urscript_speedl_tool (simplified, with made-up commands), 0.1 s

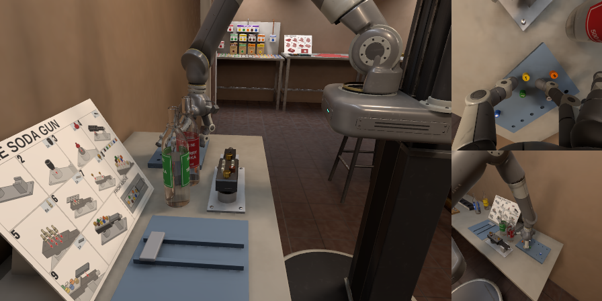R -98 385 985, -4 100 -4, -74 -6 -67, 33, tips 0 -29 176, 30 125 157, 0 27 178, -30 125 157. Base. Camera 451, 1 39 92, 100 -2 0

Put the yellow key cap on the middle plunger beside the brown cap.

speedl(in_tool([-0.001, -0.003, 0.051, 0.00, 0.00, 0.00]), a=5)
rq_move(209)
set_thumb([0.000, 0.052, 0.001])
set_index([0.000, 0.000, 0.000])
set_middle([0.000, -0.044, 0.001])
set_ring([0.000, 0.000, 0.000])
set_base([0.000, 0.000, 0.00])
